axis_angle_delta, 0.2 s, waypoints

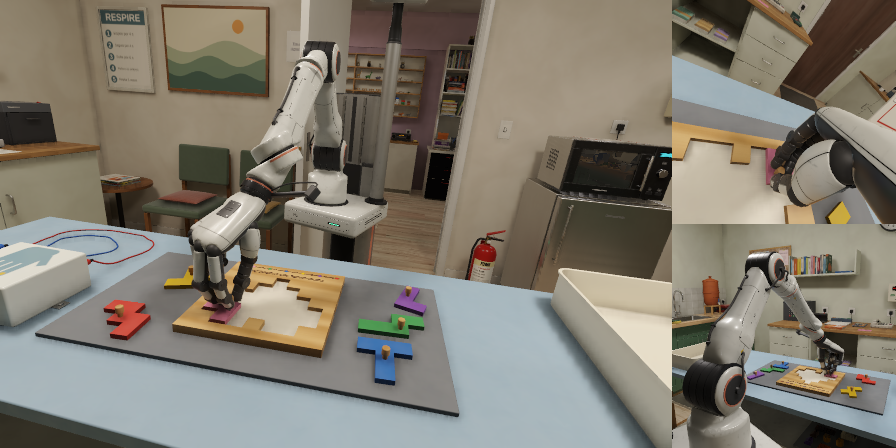R 736 186 53, 2 0 -100, 99 -15 2, 4, tips 21 52 177, 34 78 178, 9 77 178, -14 58 86, -30 57 78. Base. Camera 1149 616 404, -84 -43 -32, -48 88 7

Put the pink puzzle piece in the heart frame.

position: 0.2 -0.1 -0.3; gripper: 0.0; thumb: 0.1 0.4 -0.1; index: 0.0 -0.2 -0.1; middle: 0.0 -0.1 0.0; ring: 0.0 0.0 0.0; little: 0.1 0.0 0.0
